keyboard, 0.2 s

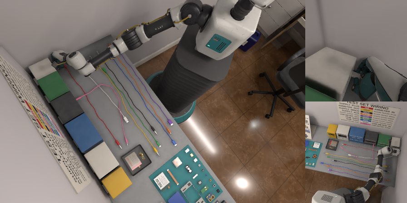R -368 1088 535, -39 90 -18, -59 -9 80, 3, tips 16 35 105, 18 61 108, 7 45 62, -10 43 56, -22 41 51. Base. Camera 1118, 18 94 30, 98 -18 0

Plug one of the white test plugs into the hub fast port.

> d2 f2 w3 x3 thumb -2 -12 7 index -2 11 7
